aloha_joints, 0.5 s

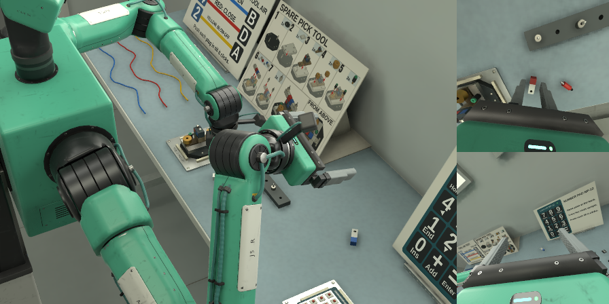R joints 11 65 45 138 80 -87 -135, 434 -426 1359, 90 18 -40, 4 -94 -34, 110. L joints 77 29 -100 111 -107 79 57, 474 67 915, -1 0 -100, -46 -89 0, 30. Torso joints 725. Base. Camera -122 -1189 2125, 33 69 -64, 89 -45 -2
[1.345, 0.507, -1.750, 1.939, -1.861, 1.381, 1.001, 0.28, 0.200, 1.135, 0.780, 2.403, 1.403, -1.526, -2.357, 1.00, 0.725, 0.000, 0.000, 0.000]

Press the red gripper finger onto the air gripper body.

[1.313, 0.498, -1.766, 1.913, -1.896, 1.358, 1.003, 0.28, 0.199, 1.134, 0.780, 2.403, 1.403, -1.526, -2.357, 1.00, 0.725, 0.000, 0.000, 0.000]
